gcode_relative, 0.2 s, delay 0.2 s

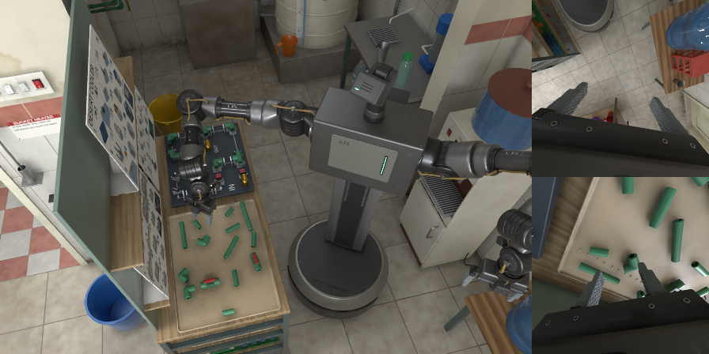R 373 -533 105, 20 -2 -98, 11 99 0, 60. L 419 446 399, 0 0 -100, 0 100 0, 110. Camera 1038 71 1549, -53 -25 -81, -38 92 -3

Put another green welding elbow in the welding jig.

T1 G91 G1 X16.4 Y4.7 Z-18.4 A0.1 B0.3 C2.2 S60.4
